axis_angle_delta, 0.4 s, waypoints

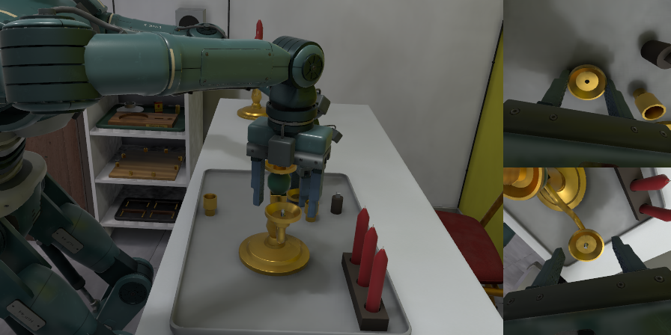R 481 -329 181, 1 0 -100, 90 -44 0, 74. L 568 1 20, 0 1 -100, 18 -98 0, 54. Base. Camera 372 -948 519, 8 91 -41, 100 -7 4

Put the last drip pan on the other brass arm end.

right position: 11.0 3.7 1.3; rotation: 0.00 0.00 1.00 18.7
left position: -2.3 -2.5 11.4; gripper: 4.8
base: 0.0 0.0 0.0
